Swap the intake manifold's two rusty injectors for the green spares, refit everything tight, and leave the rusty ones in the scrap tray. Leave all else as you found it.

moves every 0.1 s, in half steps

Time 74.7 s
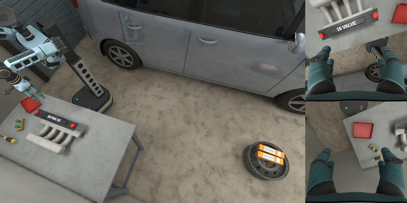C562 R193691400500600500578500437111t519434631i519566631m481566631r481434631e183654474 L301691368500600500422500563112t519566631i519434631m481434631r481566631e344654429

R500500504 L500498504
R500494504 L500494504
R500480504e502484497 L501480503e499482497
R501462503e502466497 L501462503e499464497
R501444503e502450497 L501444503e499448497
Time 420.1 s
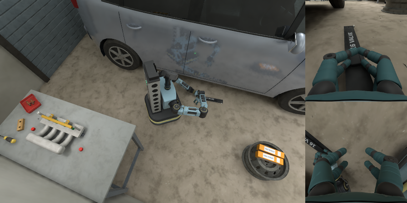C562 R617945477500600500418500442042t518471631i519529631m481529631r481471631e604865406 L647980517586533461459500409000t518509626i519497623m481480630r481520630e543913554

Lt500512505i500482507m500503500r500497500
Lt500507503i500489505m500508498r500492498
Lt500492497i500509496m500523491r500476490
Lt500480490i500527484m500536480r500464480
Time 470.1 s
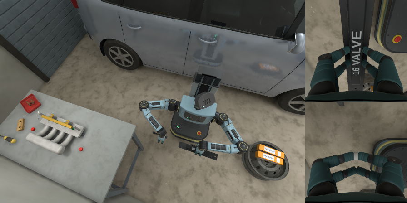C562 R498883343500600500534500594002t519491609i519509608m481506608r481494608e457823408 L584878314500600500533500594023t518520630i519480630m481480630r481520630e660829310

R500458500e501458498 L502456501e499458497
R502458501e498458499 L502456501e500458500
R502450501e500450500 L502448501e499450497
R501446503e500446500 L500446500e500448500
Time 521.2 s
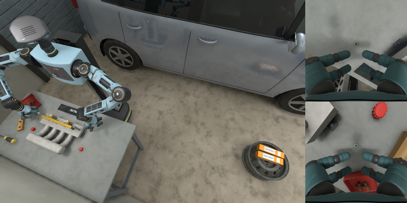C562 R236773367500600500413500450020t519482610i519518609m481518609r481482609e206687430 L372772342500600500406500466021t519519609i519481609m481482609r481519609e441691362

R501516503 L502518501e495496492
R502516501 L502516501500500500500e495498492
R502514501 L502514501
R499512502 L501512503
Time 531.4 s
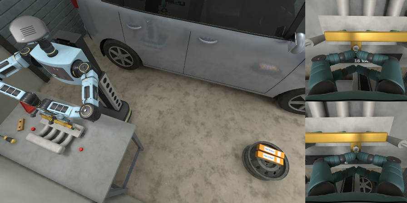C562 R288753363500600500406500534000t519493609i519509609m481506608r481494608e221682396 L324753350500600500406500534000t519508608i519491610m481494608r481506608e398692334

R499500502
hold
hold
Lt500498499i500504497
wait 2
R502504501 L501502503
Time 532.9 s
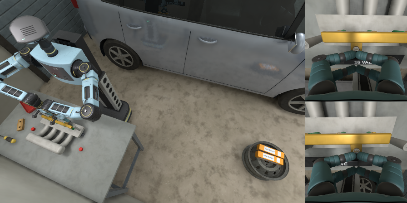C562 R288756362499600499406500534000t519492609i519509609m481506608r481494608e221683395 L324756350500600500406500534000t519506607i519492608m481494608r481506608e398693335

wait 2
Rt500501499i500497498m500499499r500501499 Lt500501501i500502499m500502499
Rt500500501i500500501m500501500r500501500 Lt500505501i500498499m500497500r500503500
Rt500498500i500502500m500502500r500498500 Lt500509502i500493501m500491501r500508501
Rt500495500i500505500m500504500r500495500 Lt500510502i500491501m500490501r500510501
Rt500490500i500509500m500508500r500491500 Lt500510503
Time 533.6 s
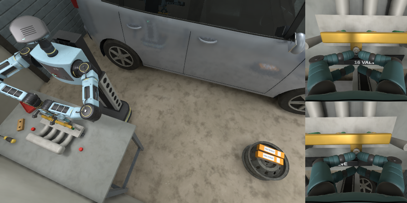C562 R288756362499600499406500534004t519491609i519511609m481509608r481492608e221683395 L324756350500600500406500534010t519513608i519487609m481487609r481512609e398693335

R501500503 Lt500504501
Rt500496500i500504500m500506501r500494501
Ri500501500 L501498503498500499500
R501494503500498500500 L501492503498498499500
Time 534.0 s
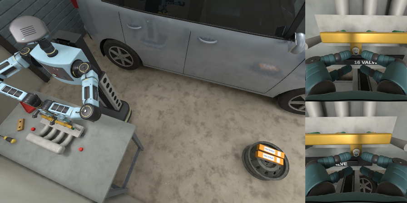C562 R288756363500600500406500534018t519483609i519517609m481516609r481484609e221683395 L324756350500600500406500534018t519517609i519483609m481483609r481517609e398693335

R499484502500494500500 L499484502500494500500
R496476500500474500500 L497476501500474500500
R492474497500444500500 L494474499500444500500
R489474495500416500500 L490474496500416500500
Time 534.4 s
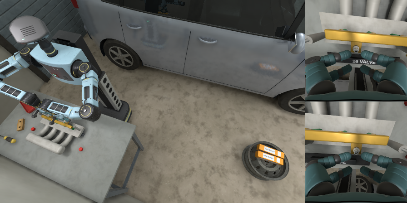C562 R287753362500600500402500521018t519483609i519517609m481516609r481484609e221682396 L323753350500600500402500521018t519517609i519483609m481483609r481517609e398692334

R486476496500396500500 L487478494500396500500
R484478495500386500500 L485480493500386500500
R484480495500382500500 L484480495500382500500
R484480495500382500500 L484480495500382500500
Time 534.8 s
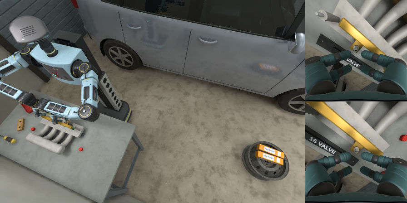C562 R285749361500600500408500460018t519483609i519517609m481516609r481484609e219680397 L321749348500600500408500460018t519517609i519483609m481483609r481517609e396693334

R484480495500382500500e495484508 L484480495500382500500e485498498
R486482496502390501500 L486482496500392500500e485496498
R488484497499406502500 L488484497500406500500
R492488497499432502500 L492488497500432500500
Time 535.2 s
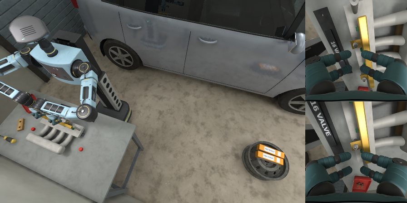C562 R282746360500600500451500413018t519483609i519517609m481516609r481484609e218678399 L318746347500600500450500413018t519517609i519483609m481483609r481517609e393693334

R497494501500462500500
L499496502498484499500
hold
hold
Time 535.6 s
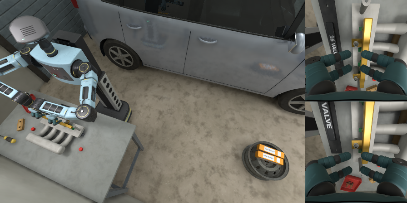C562 R282746360500600500466500406018t519483609i519517609m481516609r481484609e218677399 L318745347501600500466500406018t519517609i519483609m481483609r481517609e392693334

hold
L502500501
Lt500505507i500495507m500495507r500505507
Lt500519518i500480518m500480518r500520518
Lt500536521i500462522m500462522r500538522
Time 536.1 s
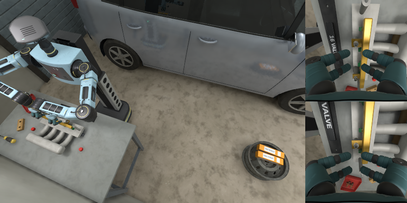C562 R282746360500600500466500406018t519483609i519517609m481516609r481484609e218677399 L318745347501600500466500406030t519524618i519477617m481477617r481522616e392693334

Lt500540513i500461515m500461515r500539515
Lt500527504i500468505m500468505r500532505
Lt500515500
hold
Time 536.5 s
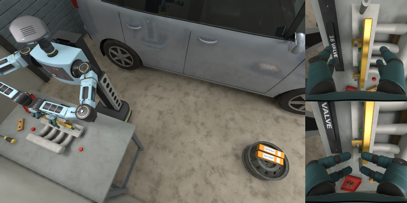C562 R282746360500600500466500406018t519483609i519517609m481516609r481484609e218677399 L318746347501600500466500406111t519564631i519437631m481437631r481563631e392693334

Lr500503500
Rt500500501i500500501
Rt500495507i500505507m500506507r500494507
Rt500480519i500520519m500521519r500479519
Rt500464521i500537522m500538522r500462522
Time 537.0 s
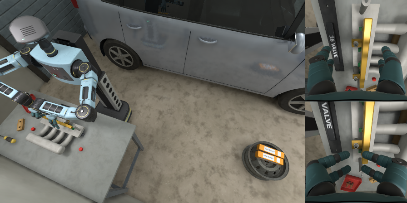C562 R282746360500600500466500406030t519476618i519523617m481523617r481477617e218677399 L318746347501600500466500406112t519566631i519434631m481434631r481566631e392693334

Rt500459513i500539515m500539515r500461515
Rt500473504i500532505m500532505r500468505
Rt500485500
Rt500495499i500508499m500508499r500492499
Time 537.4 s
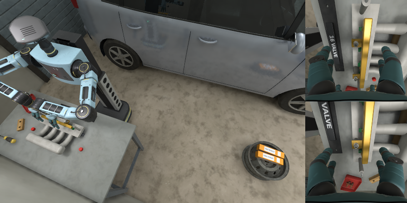C562 R282746360500600500466500406111t518436632i519564632m481564632r481436632e218677399 L318746347501600500466500406112t519566631i519434631m481434631r481566631e392693334

hold
Rt500504500i500496500m500495500r500505500 Lt500495500i500505500m500505500r500495500
R500498500500498500500t500505500i500495500m500495500r500505500
Rt500505500 L502498501499498502500i500505500m500505500r500495500
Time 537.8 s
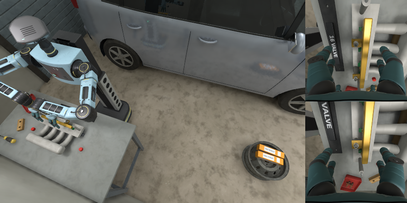C562 R282746360500600500466500406107t518439631i519562631m481562631r481438631e218677399 L318746347501600500466500406107t519562632i519438631m481438631r481562631e392693334

R502498501499496502500t500504500i500496500m500496500r500504500 L502498501499494502500t500496500i500505500m500505500r500496500
R502498501499494502500t500505500i500496500m500496500r500504500 L502498501499492502500t500496500i500505500m500505500r500496500
R502498501499492502500t500505500i500496500m500496500r500504500 L502498501499490502500t500496500i500505500m500505500r500496500
R502498501499490502500t500504500i500496500m500496500r500504500 L502498501499490502500t500496500i500505500m500505500r500496500
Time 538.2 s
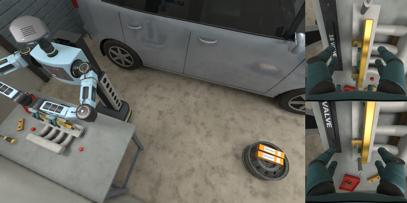C562 R282745360499600499469499405096t518445631i519557632m481557632r481443632e218677399 L318745347500600499470499404097t519557632i519444631m481444631r481557631e393693334

R502498501499488502500t500504500i500496500m500496500r500504500 L500498500499488502500t500496500i500505500m500504500r500496500
R502498501498486503500t500504500i500496500m500496500r500504500 L500498500499486502500t500496500i500505500m500504500r500496500
R500498500498484503500t500504500i500496500r500504500 L501498498498482503500t500497500i500505500m500504500r500496500
R501498498498482503500t500504500i500496500m500497500r500504500 L503498499498480503500t500497500i500505500m500505500r500496500
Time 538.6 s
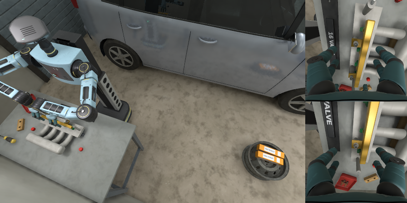C562 R282745359498600498478498403087t518449631i519553632m481553632r481448632e218677399 L318745346499600498479498402087t519552632i519449631m481448631r481553631e393693334

R501498498498480503500t500505500i500496500m500497500r500504500 L503498499498478503500t500497500i500505500m500505500r500496500
R503498499498480503500t500505500i500496500m500497500r500504500 L503498499498476503500t500496500i500505500m500505500r500496500
R503498499498478503500t500505500i500496500m500496500r500504500 L501498498497474505500i500505500m500505500r500496500
R501498498498476503500t500505500i500496500r500504500 L502498497497472505500t500496500i500505500m500505500r500496500
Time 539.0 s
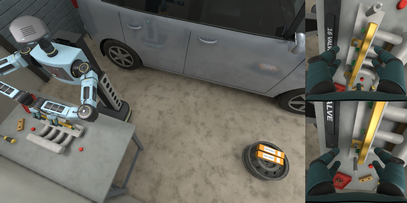C562 R282745359496600497490496401077t518455631i519548631m481549632r481452631e219677398 L318745346497600496493496400077t519548632i519455631m481454631r481548631e395693334

R501498498497474505500t500505500i500496500m500496500r500504500 L502498497497472505500t500496500i500505500m500505500r500496500
R502498497497474505500t500505500i500496500m500496500r500504500 L504498498497472505500i500505500m500505500r500496500
R504496498497474505500t500505500i500496500r500504500 L503498499497472505500t500496500i500505500m500505500r500496500
R502496497499474506500t500505500i500496500m500496500r500504500 L503498499497472505500t500496500i500505500m500505500r500496500
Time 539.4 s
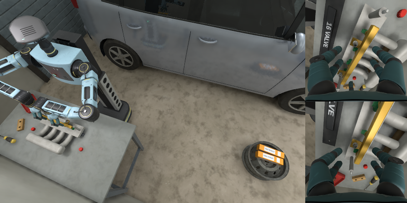C562 R282745358494600494505495400066t518461631i519544631m481546631r481456631e220676397 L318745345495600494510494401067t519544632i519460631m481460631r481544631e396694334

R501496498499472506500t500505500i500496500m500496500r500504500 L502498497500472504500t500496500i500505500m500505500r500496500
R501498498499472506500t500505500i500496500m500496500r500504500 L502498497500472504500t500496500i500505500m500505500r500496500
R503498499499472506500t500505500i500496500m500496500r500504500 L501498498499472506500t500496500i500505500m500505500r500496500
R503498499499474506500t500505500i500496500m500496500r500504500 L503496499499472506500t500496500i500505500m500505500r500495500
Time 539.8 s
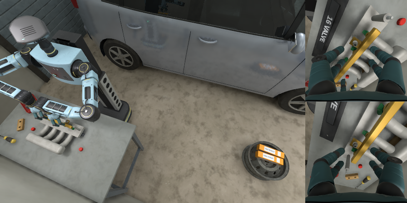C562 R282744357492599493522494403056t518467631i519540631m481541631r481460631e220675396 L318745344493599492526494404057t519539632i519466631m481465631r481540631e397694335

R501498498499474506500t500505500i500496500m500496500r500504500 L503496499499472506500t500496500i500505500m500505500r500495500
R501496498499474506500t500505500i500495500m500496500r500505500 L504496498499470506500t500495500i500505500m500505500r500495500
R502496497499474506500t500505500i500495500m500496500r500505500 L502498497499470506500t500495500i500505500m500505500r500495500
R502496497500474507500t500505500i500495500m500495500r500505500 L502498497499472506500t500495500i500505500m500505500r500495500
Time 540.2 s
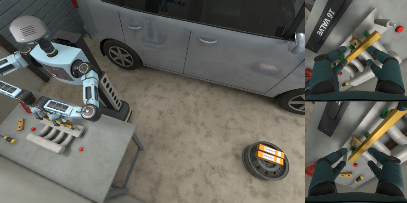C562 R282744357489599490536495407045t518473631i519535631m481537631r481466631e221675395 L318744343491599490543495410046t519533632i519471631m481470631r481534631e398695335

R502498497500474507500t500505500i500495500m500495500r500505500 L501498498499472506500t500495500i500505500m500505500r500495500
R501498498501474506500t500506500i500495500m500495500r500505500 L503498499499472506500t500495500i500505500m500505500r500495500
R503498499500474504500t500506500i500495500m500495500r500506500e505490496 L503498499499474506500t500494500i500505500m500506500r500495500
R503498499500476504500t500506500i500494500m500495500r500506500 L501498498500474507500t500494500i500505500m500506500r500495500
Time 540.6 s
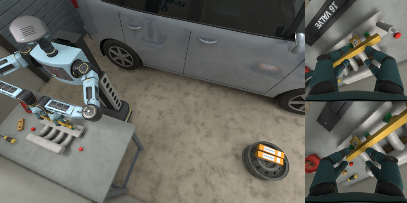C562 R283744356488599489550496414032t518481631i519529632m481531632r481471632e222674395 L319744343489599488556496418034t519527632i519477631m481476631r481529631e399696335

R503498499499478506500t500506500i500494500m500494500r500506500 L501498498500476507500t500494500i500505500m500506500r500494500
R500498500500482507500t500506500i500494500m500494500r500506500 L501498498501478506500t500494500i500505500m500506500r500494500
R500498500501484506500t500506500i500494500m500494500r500506500 L501498498500480504500t500494500i500505500m500506500r500494500
R500498500500484504500t500506500i500494500m500494500r500506500 L501498498500482504500t500494500i500505500m500506500r500494500
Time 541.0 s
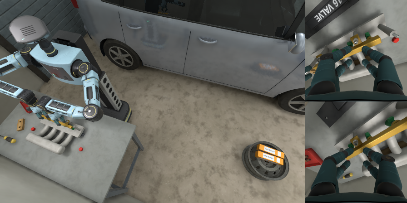C562 R283744355486598488559499420018t518488631i519522632m481525632r481478632e223673394 L319744342487598486567498426021t519519632i519483631m481483631r481522631e400696336

R501498498501486503500t500506500i500494500m500494500r500506500 L503498499500484504500t500494500i500505500m500506500r500494500
R502498501501488503500t500506500i500494500m500494500r500506500 L502498501500488504500t500494500i500505500m500506500r500494500
R502498501501490503500t500505500i500494500m500494500r500506500 L502498501501490503500t500494500i500505500m500506500r500494500
R502498501501492503500i500494500m500494500r500506500 L502498501499492502500t500494500i500505500m500506500r500494500
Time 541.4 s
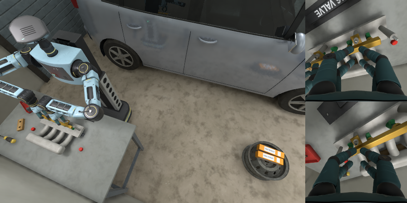C562 R283743355485598487565500424004t518495631i519516632m481518632r481485632e223672393 L319743342486598485572500431008t519512632i519488631m481490631r481515631e401697336

R500498500499494502500i500494500m500494500r500506500 L502498501499492502500t500494500i500505500m500506500r500494500
R500498500499496502500i500494500m500494500r500506500 Lt500494500i500505500m500505500r500494500
Ri500494500m500494500r500506500 Lt500495500i500505500r500494500
Ri500494500m500494500r500506500 Li500504500r500494500
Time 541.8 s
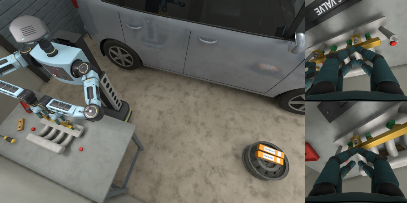C562 R283743355484598486567500426000t518495632i519510632m481511632r481492632e224672393 L319743342486598484574500433000t519506632i519492632m481495632r481509632e401697336

R501500503i500494499m500494499r500505499 Lt500497499i500504499m500504499r500496499
Ri500495499m500494499 Lt500496498i500506498m500505498r500495498
Rt500504498i500493497m500495498r500505498 Li500505498m500504498r500496498
Lm500504498
Li500506498m500505498r500496498
Rt500504498m500496498r500505498 Lt500496498i500506497r500495498
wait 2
Lm500505497
Lr500495497
Rt500503498
R502500501500496500500i500495497 L499502502500498500500
R504512500500474500500 L502514501500484500500t500497498r500495498
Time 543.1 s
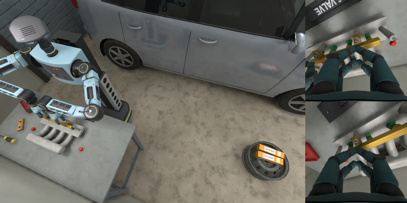C562 R283743355484598486567500426000t518495631i519507632m481508631r481495631e224672393 L319743342486598484574500433000t519505631i519493632m481495631r481508631e401697336

R507528497500450500500 L503528499500468500500e496508500
R506538499500450500500t500503499 L503536499500468500500i500505497
R504538500500474500500 L502536501500486500500
R499526506501532498500 L497526508500536500500r500495498
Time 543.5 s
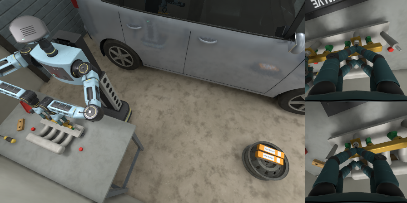C562 R284749354488598483582500443000t518495631i519507631m481508631r481495631e223675393 L319749341489598483583500445000t519506631i519493631m481495631r481508631e400699336

R493514512500588500500 L493514512500590500500m500506498
R489510517500628500500t500509496i500487494m500488494r500512493 L491510518502628501500t500491496i500513494m500513494r500487494
R492510521500646500500t501514493i500478488m500480488r500521487 L490510520502646501500t500485493i500522488m500522487r500479488
R495508523500652500500t501517491i500475485m500476486r500524485e515514483 L493510522501652503500t500482491i500525485m500525484r500475485
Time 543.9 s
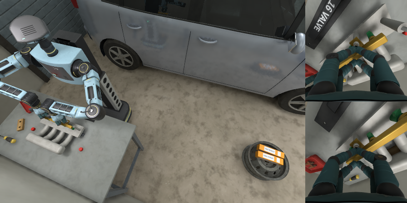C562 R282749357481598493537500407000t518496630i519507630m481507630r481496630e225677391 L318749344482598493537500407000t518505630i519494630m481497631r481507631e403697337

R500508523499654502500 L497510524501654503500
R505508522499656502500 L504510524501654503500
R509508520501656503500 L507510523501654503500
R513508517502656501500t501518491i500475485 L512510519501654503500t500482491i500525485r500475485
